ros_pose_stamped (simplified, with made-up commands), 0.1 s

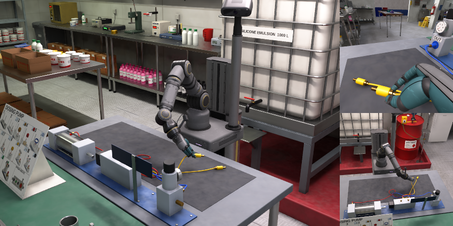R 427 305 946, -53 36 -77, 67 73 -12, 4, tips 13 28 104, 13 50 105, 6 38 54. Base. Camera 1543 1315 1696, -65 -68 -34, -72 70 -2
pose: {position: {x: 0.4274, y: 0.3048, z: 0.9465}, orientation: {x: -0.358, y: -0.869, z: -0.068, w: 0.335}}
gripper: {position: 0.0036}
thumb: {thumb_x: 0.0128, thumb_y: 0.0277, thumb_z: 0.1042}
index: {index_x: 0.0132, index_y: 0.0501, index_z: 0.1054}
middle: {middle_x: 0.0058, middle_y: 0.0378, middle_z: 0.0544}
base: {forward: 0.0000, left: 0.0000, turn_left: 0.000}

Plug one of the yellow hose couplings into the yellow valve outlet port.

pose: {position: {x: 0.4412, y: 0.2846, z: 0.9522}, orientation: {x: -0.463, y: -0.826, z: -0.078, w: 0.313}}
gripper: {position: 0.0000}
thumb: {thumb_x: 0.0137, thumb_y: 0.0340, thumb_z: 0.1024}
index: {index_x: 0.0141, index_y: 0.0438, index_z: 0.1034}
middle: {middle_x: 0.0058, middle_y: 0.0378, middle_z: 0.0540}
base: {forward: 0.0002, left: 0.0000, turn_left: 0.000}
